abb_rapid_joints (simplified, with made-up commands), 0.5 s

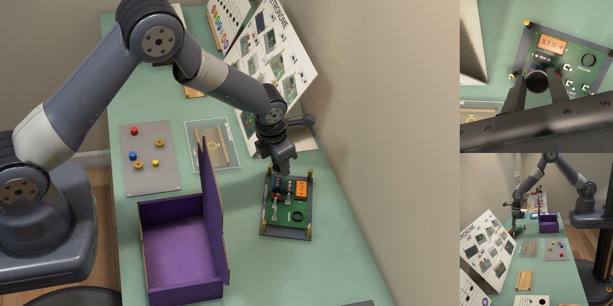R joints -11 54 77 2 35 -6, 618 114 101, 25 7 -97, 26 -96 0, 34. Torso joints 566. Base. Camera 290 -728 1054, 16 68 -71, 98 -21 3
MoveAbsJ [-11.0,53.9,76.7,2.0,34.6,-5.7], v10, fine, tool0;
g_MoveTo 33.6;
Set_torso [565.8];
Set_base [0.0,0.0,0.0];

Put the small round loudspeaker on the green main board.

MoveAbsJ [-1.2,57.9,73.7,0.5,33.6,-1.1], v300, fine, tool0;
g_MoveTo 0.2;
Set_base [0.1,0.0,0.0];
